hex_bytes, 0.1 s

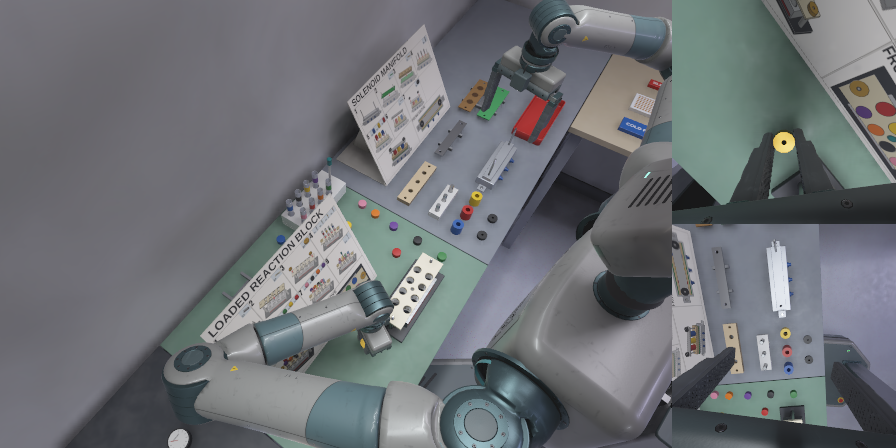R 407 772 774, 0 100 0, 66 0 -76, 128. L 58 1065 326, 0 100 0, -41 0 91, 27. Base. Camera 1095, -1 85 53, 100 1 0

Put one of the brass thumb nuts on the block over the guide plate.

80080080080080080000079A89A73D7FD801789DE8800800800
